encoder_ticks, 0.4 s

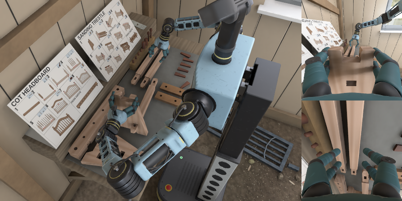R joints 13 68 -31 96 -104 62 13, 455 -375 102, 21 22 -95, -98 1 -21, 51, tips 18 -34 131, 19 34 131, -19 34 131, -19 -35 131. L joints 60 66 -100 104 11 46 134, 410 94 253, 14 -99 -2, -99 -14 -1, 94, tips 18 53 132, 19 -56 133, -19 -61 132, -19 58 132. Torso joints 813. Base. Camera -4 701 1201, 26 -55 -80, -91 -42 0
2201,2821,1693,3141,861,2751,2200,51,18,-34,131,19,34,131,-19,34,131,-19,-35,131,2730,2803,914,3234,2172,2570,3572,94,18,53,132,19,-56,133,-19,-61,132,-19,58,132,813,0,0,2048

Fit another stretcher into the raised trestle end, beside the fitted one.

2202,2817,1690,3132,854,2747,2196,52,18,-34,131,19,34,131,-19,34,131,-19,-34,131,2703,2794,922,3223,2199,2575,3538,79,19,18,131,19,0,127,-19,-3,130,-19,1,128,812,0,0,2048
